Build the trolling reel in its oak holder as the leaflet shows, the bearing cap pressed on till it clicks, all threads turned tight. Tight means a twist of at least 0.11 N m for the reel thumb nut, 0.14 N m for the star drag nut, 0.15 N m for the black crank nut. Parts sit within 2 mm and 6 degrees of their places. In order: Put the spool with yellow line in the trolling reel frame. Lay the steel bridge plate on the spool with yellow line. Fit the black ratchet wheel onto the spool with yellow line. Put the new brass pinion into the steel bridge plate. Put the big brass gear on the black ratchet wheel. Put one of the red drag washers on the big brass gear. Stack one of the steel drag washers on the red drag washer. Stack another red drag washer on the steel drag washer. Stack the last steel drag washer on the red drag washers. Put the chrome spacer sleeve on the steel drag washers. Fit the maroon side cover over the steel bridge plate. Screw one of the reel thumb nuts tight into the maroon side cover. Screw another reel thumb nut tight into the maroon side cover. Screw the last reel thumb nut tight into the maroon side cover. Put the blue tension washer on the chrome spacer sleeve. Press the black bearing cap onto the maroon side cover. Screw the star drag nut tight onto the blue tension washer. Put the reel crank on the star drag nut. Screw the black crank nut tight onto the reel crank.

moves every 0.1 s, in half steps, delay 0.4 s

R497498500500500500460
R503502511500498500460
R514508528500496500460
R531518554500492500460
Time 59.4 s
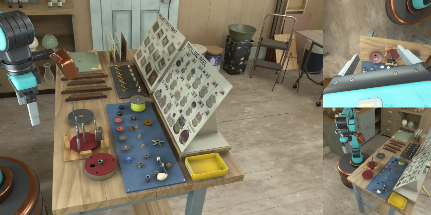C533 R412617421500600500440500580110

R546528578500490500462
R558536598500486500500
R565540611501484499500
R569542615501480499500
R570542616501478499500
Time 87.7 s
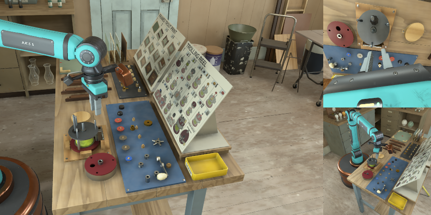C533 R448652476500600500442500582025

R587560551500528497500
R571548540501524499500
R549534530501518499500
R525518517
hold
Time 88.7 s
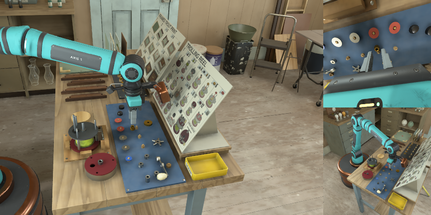C533 R477673493500600500472500596025

R497520500
R497530500
R497532500
R497530500
R497526500
hold
R497504500
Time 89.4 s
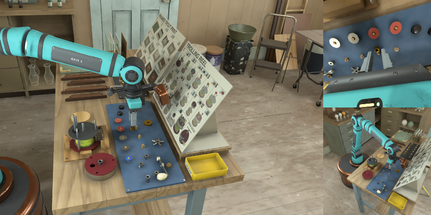C533 R478676493500600500472500596025

R497498500
hold
hold
R497498500500500500475
hold
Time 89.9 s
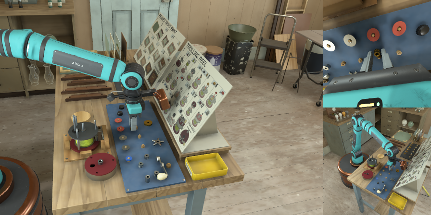C533 R478681493500600500472500596025

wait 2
R497494500
R497478500
R492458497
R476432487500496500500
R455416474500494500500
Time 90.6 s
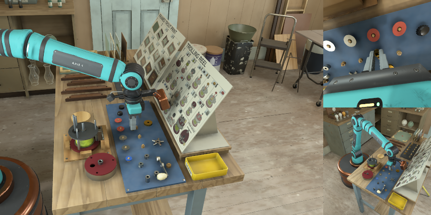C533 R477681493500600500472500596013

R431408461500492500500
R414406450500492500500
R403412444500490500500
R397418439500490500500
R390428437499490501500
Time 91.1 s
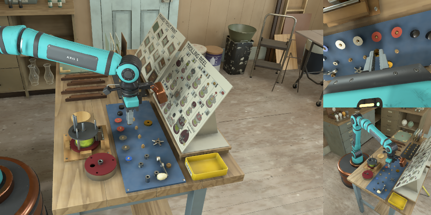C533 R473670490500600500470500595013

R387438434499492501500
R389456436499492501500
R397476439500492500500
R418498452499492501500
R441514466
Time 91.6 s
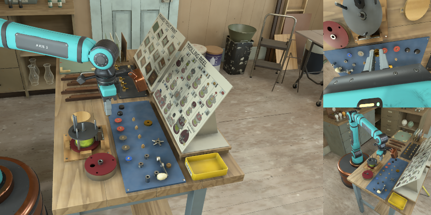C533 R453653478500600501463500593013

R468516481499496501500
hold
hold
hold
R497506503
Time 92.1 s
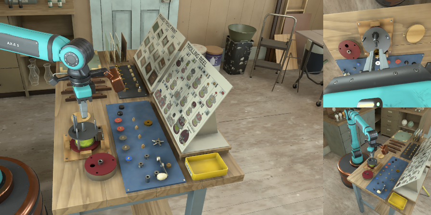C533 R436651467500600500459500591013

R496516501
R496522501
R497524500
R497528500
R497536500
R497540500
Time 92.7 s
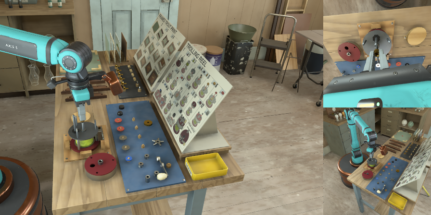C533 R434654467500600500458500591013

R497536500
R497522500
hold
hold
hold
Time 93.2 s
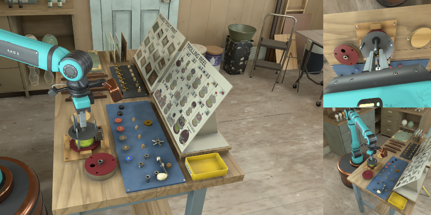C533 R434661467500600500458500591013

R496496501500500500510
hold
hold
hold
R499494501
R499478501
